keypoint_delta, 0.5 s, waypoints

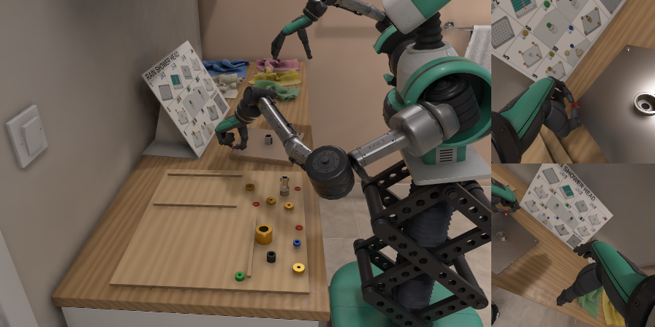R 148 386 1430, 0 100 0, -99 0 10, 96, tips 15 -12 123, 21 106 124, 4 106 125, -13 107 122, -28 104 102. L -54 594 1151, 1 100 0, 82 0 -57, 5, tips 18 -32 107, 19 -60 108, 6 -45 65, -10 -41 58, -21 -41 52. Base. Camera 625, -1 49 87, 100 3 0

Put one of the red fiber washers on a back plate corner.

R500500500 L501512500495501503504501497t500497498i500503498m500500500r500501500l500500500 B500500500
